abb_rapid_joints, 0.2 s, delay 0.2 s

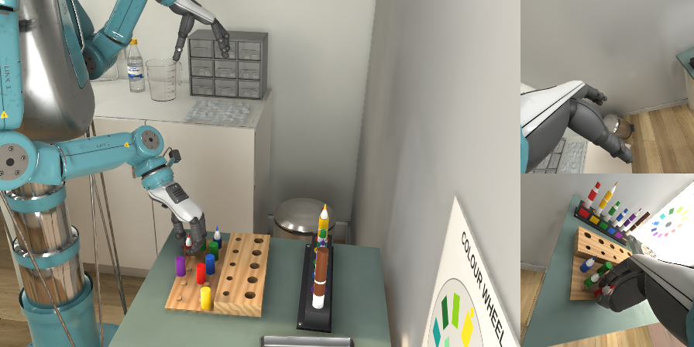R joints -11 13 -30 99 -33 -83 96, 290 -240 28, 0 0 -100, 51 -86 0, 11, tips 15 34 124, 24 61 126, 7 60 125. L joints 23 -4 -32 126 -13 -115 25, 403 71 340, 0 0 -100, -100 0 0, 96, tips 15 12 123, 21 -106 124, 4 -106 125. Torso joints 469. Base. Camera 135 -1096 630, 30 84 -45, 94 -33 2
T_ROB_R: MoveAbsJ [-10.8,13.0,-29.6,98.6,-32.7,-83.3,95.7], vmax, fine, tool0;
T_ROB_R: g_MoveTo 10.8;
T_ROB_R: Set_thumb [15.2,34.5,124.1];
T_ROB_R: Set_index [23.9,60.8,125.5];
T_ROB_R: Set_middle [6.6,59.8,125.0];
T_ROB_L: MoveAbsJ [23.3,-4.4,-32.0,126.5,-13.1,-114.7,24.7], vmax, fine, tool0;
T_ROB_L: g_MoveTo 96.0;
T_ROB_L: Set_thumb [15.2,12.0,123.1];
T_ROB_L: Set_index [21.2,-105.7,124.2];
T_ROB_L: Set_middle [4.1,-106.2,125.3];
Set_torso [469.1];
Set_base [0.0,0.0,0.0];

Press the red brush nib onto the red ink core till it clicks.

T_ROB_R: MoveAbsJ [-11.5,14.1,-29.2,104.2,-31.8,-86.1,92.2], vmax, fine, tool0;
T_ROB_R: g_MoveTo 0.0;
T_ROB_R: Set_thumb [16.9,54.2,116.6];
T_ROB_R: Set_index [22.1,49.9,121.3];
T_ROB_R: Set_middle [5.4,51.0,121.2];
